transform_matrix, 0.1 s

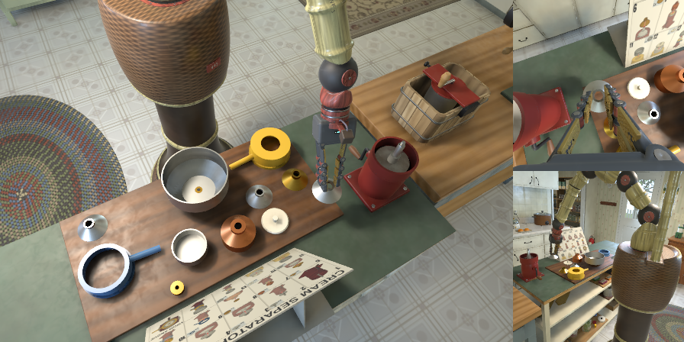R 721 -108 154, 33 -27 -90, -63 -78 0, 25. Base. Camera 847 -585 907, -32 42 -85, 76 64 3
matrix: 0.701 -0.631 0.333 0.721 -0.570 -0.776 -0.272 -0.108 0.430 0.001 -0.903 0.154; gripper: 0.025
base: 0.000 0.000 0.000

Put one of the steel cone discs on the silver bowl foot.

matrix: 0.725 -0.597 0.343 0.730 -0.539 -0.802 -0.257 -0.093 0.429 0.002 -0.904 0.205; gripper: 0.000
